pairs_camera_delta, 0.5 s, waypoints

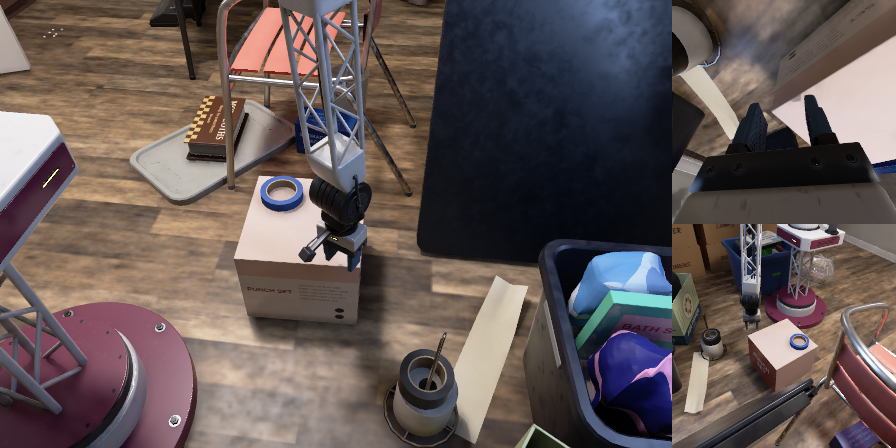R 15 74 1066, 3 70 71, -83 -38 41, 48. Camera 1125, 0 -69 -73

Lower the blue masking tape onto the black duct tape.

position x=-73 y=-81 z=+62 rotation rx=+0.8 ry=-0.5 rz=+0.6
